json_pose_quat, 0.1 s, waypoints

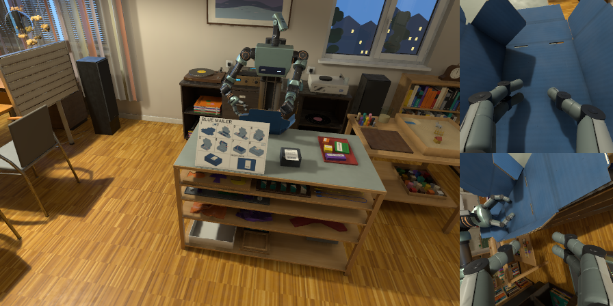R 486 -191 862, 37 70 -61, -16 -60 -78, 50, tips 0 -34 145, 12 33 147, -12 33 146. L 626 -2 821, 5 -66 -75, -99 7 -13, 38, tips 0 27 144, 12 -29 146, -12 -28 145. Base. Camera 2497 36 1754, -83 -13 -54, -18 98 3
{"right": {"position": [0.486, -0.191, 0.862], "rotation": [0.420, -0.884, 0.154, -0.135], "gripper": 0.050, "thumb": [0.000, -0.034, 0.145], "index": [0.012, 0.033, 0.147], "middle": [-0.012, 0.033, 0.146]}, "left": {"position": [0.626, -0.002, 0.821], "rotation": [0.216, 0.620, -0.700, 0.281], "gripper": 0.038, "thumb": [0.000, 0.027, 0.144], "index": [0.012, -0.029, 0.146], "middle": [-0.012, -0.028, 0.145]}, "base": [0.000, 0.000, 0.000]}

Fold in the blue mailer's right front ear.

{"right": {"position": [0.494, -0.163, 0.860], "rotation": [0.424, -0.878, 0.201, -0.099]}, "left": {"position": [0.624, -0.001, 0.807], "rotation": [0.224, 0.621, -0.701, 0.271], "gripper": 0.043, "thumb": [0.000, 0.031, 0.145], "middle": [-0.012, -0.029, 0.146]}, "base": [0.000, -0.001, -0.001]}
